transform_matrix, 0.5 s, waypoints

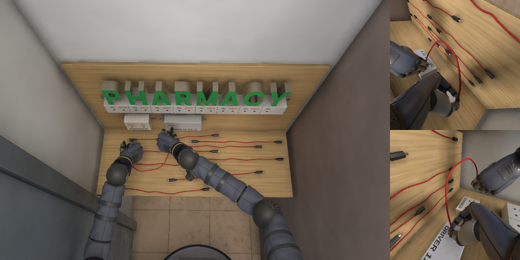R 651 124 127, 81 -10 -57, -2 98 -20, 0, tips 18 37 124, 17 54 125, 7 44 68, -10 41 61, -21 40 55. L 596 301 125, 66 54 -52, -34 84 43, 0, tips 8 -34 124, 17 -54 126, 6 -45 63, -10 -43 56, -22 -42 51. Base. Camera 190 21 1287, 39 0 -92, 2 -100 0
right matrix: -0.580 -0.018 0.815 0.651 -0.171 0.980 -0.100 0.124 -0.797 -0.198 -0.571 0.127; gripper: 0.000; thumb: 0.018 0.037 0.124; index: 0.017 0.054 0.125; middle: 0.007 0.044 0.068; ring: -0.010 0.041 0.061; little: -0.021 0.040 0.055
left matrix: -0.668 -0.344 0.659 0.596 0.102 0.836 0.540 0.301 -0.737 0.428 -0.523 0.125; gripper: 0.000; thumb: 0.008 -0.034 0.124; index: 0.017 -0.054 0.126; middle: 0.006 -0.045 0.063; ring: -0.010 -0.043 0.056; little: -0.022 -0.042 0.051
base: 0.000 0.000 0.000

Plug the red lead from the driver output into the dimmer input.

right matrix: -0.574 -0.008 0.819 0.665 -0.173 0.978 -0.112 0.120 -0.800 -0.206 -0.563 0.126; thumb: 0.016 0.044 0.122; index: 0.018 0.049 0.123; middle: 0.006 0.044 0.069
left matrix: -0.671 -0.342 0.658 0.599 0.103 0.836 0.540 0.301 -0.734 0.430 -0.525 0.124; thumb: 0.012 -0.045 0.122; index: 0.019 -0.042 0.122; little: -0.021 -0.042 0.051
